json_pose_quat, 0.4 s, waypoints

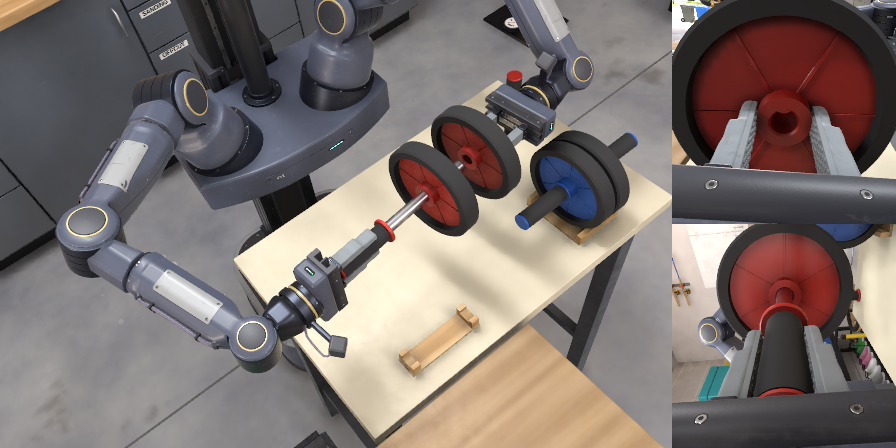R 550 -83 228, -18 98 0, 0 0 -100, 30. L 505 173 226, 17 -99 -1, -99 -17 0, 39. Camera 1050 -310 1037, -56 21 -80, 53 83 -15
{"right": {"position": [0.550, -0.083, 0.228], "rotation": [0.705, -0.704, -0.061, 0.064], "gripper": 0.030}, "left": {"position": [0.505, 0.173, 0.226], "rotation": [0.456, 0.543, -0.457, 0.537], "gripper": 0.039}}

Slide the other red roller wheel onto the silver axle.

{"right": {"position": [0.550, -0.083, 0.229], "rotation": [0.710, -0.699, -0.061, 0.064], "gripper": 0.000}, "left": {"position": [0.513, 0.125, 0.229], "rotation": [0.455, 0.542, -0.455, 0.540], "gripper": 0.029}}
